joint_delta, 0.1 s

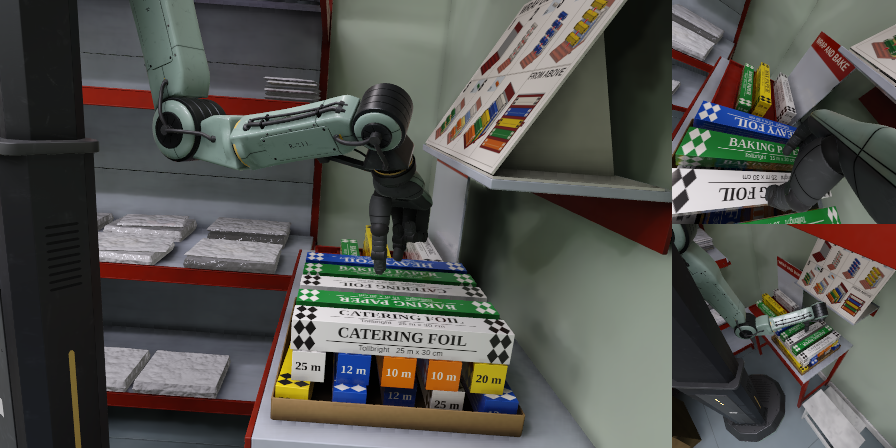R joints 80 10 94 38 -100 -81, 279 -406 966, 1 -1 -100, 99 16 0, 35, tips 20 18 149, 19 93 150, 8 52 89, -13 49 79. Torso joints 827. Base. Camera -382 -790 1210, 77 59 -25, 62 -78 7

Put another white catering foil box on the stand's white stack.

R561556419513448341501t500500500i500500500m500500500r500500500 B500500500
